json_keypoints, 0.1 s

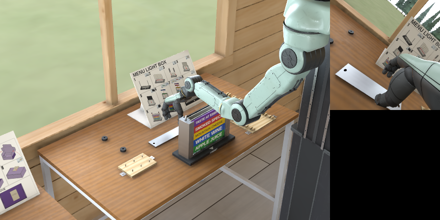R 152 -679 93, -1 4 -100, 20 -98 -4, 66, tips 19 13 149, 31 98 150, 8 99 150, -13 48 79. Base. Camera 1203 994 1344, -44 -73 -52, -86 52 -1
{"arm": {"points": [152.7, -683.2, 212.8, 143.1, -636.6, 94.5, 160.2, -720.8, 91.3], "thumb": [19.4, 13.4, 148.8], "index": [30.8, 98.2, 149.7], "middle": [8.2, 98.8, 149.6], "ring": [-13.4, 48.4, 79.3]}, "base": [0.0, 0.0, 0.000]}

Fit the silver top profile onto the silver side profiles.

{"arm": {"points": [154.3, -684.9, 184.2, 144.5, -635.9, 67.0, 161.5, -720.0, 61.9], "thumb": [19.7, 14.1, 149.0], "index": [30.8, 98.0, 149.7], "middle": [8.1, 98.9, 149.7], "ring": [-13.4, 48.3, 79.1]}}
